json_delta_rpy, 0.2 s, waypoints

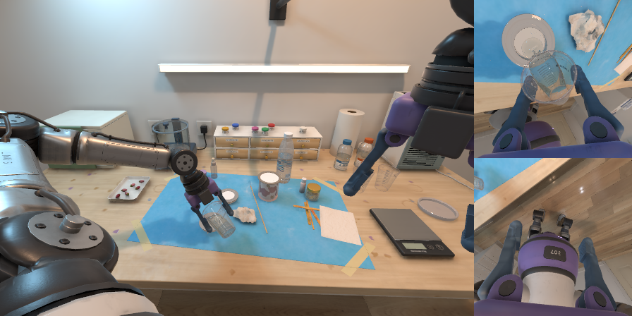R 371 67 353, 0 0 -100, 0 -100 0, 100. L 374 435 65, 26 -33 -91, 93 -18 33, 61. Camera 102 66 520, 60 64 -48, 73 -69 0

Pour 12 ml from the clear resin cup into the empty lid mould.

{"right": {"position": {"x": 0.0, "y": -0.2, "z": 0.0}}, "left": {"position": {"x": 0.0, "y": 0.0, "z": 0.2}, "grip": 0.58}}
